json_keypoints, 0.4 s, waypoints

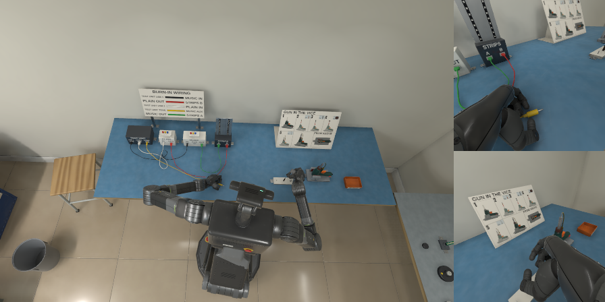R 456 -283 172, 47 44 -76, 68 -73 0, 10, tips 18 29 106, 18 65 108, 6 43 74, -10 40 66, -21 39 60. L 347 154 -3, -5 -50 -86, -99 11 0, 11, tips 17 -28 106, 18 -65 108, 6 -43 74, -10 -40 66, -21 -39 59. Base. Camera -340 75 1710, 49 4 -87, 18 -98 5
{"right": {"points": [399.2, -336.3, 264.0, 445.4, -272.5, 172.3, 465.6, -294.1, 172.2], "thumb": [17.6, 29.4, 106.0], "index": [17.8, 64.8, 108.3], "middle": [6.0, 43.2, 73.9], "ring": [-9.8, 40.1, 66.1], "little": [-21.0, 39.3, 59.5]}, "left": {"points": [353.4, 214.5, 100.6, 331.4, 156.2, -3.1, 362.5, 152.7, -3.0], "thumb": [17.3, -28.1, 106.4], "index": [17.6, -65.5, 108.0], "middle": [6.4, -43.4, 74.4], "ring": [-9.9, -39.8, 65.9], "little": [-21.1, -38.9, 59.4]}, "base": [0.0, 0.0, 0.000]}

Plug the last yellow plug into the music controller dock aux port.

{"right": {"points": [398.7, -335.0, 263.6, 445.2, -271.5, 171.8, 465.4, -293.4, 171.7], "thumb": [17.7, 28.7, 106.2], "index": [17.8, 64.6, 108.2], "middle": [6.0, 43.5, 73.7], "ring": [-9.8, 39.8, 66.0], "little": [-20.7, 39.3, 59.6]}, "left": {"points": [353.0, 214.6, 98.4, 334.8, 155.6, -5.1, 357.3, 153.1, -5.1], "thumb": [17.3, -33.1, 106.3], "index": [18.7, -57.5, 108.0], "middle": [5.6, -43.5, 74.1], "ring": [-10.0, -39.7, 65.9], "little": [-20.8, -38.9, 59.4]}, "base": [0.0, -0.1, 0.000]}
